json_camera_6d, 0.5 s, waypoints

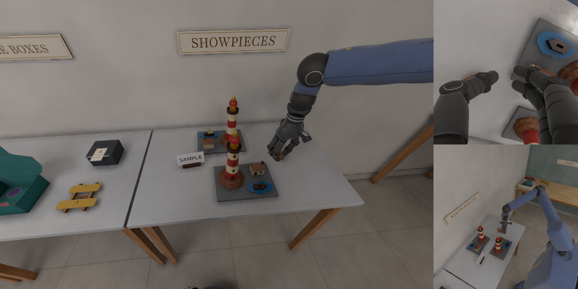R 281 40 726, -1 73 68, -91 28 -30, 24, tips 0 -24 177, 15 23 178, -15 22 178. Base. Camera 650, 0 -72 -69
{"arm": {"position": [0.281, 0.040, 0.726], "rotation": [0.411, 0.623, -0.665, -0.912, 0.277, -0.304], "gripper": 0.024, "thumb": [0.000, -0.024, 0.177], "index": [0.015, 0.023, 0.178], "middle": [-0.015, 0.022, 0.178]}, "base": [0.000, 0.000, 0.000]}

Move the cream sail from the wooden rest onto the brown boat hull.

{"arm": {"position": [0.323, -0.006, 0.776], "rotation": [-0.179, 0.678, -0.713, -0.984, -0.122, 0.131], "gripper": 0.024, "thumb": [0.000, -0.024, 0.177], "index": [0.015, 0.024, 0.178], "middle": [-0.015, 0.023, 0.178]}, "base": [0.000, 0.001, 0.000]}
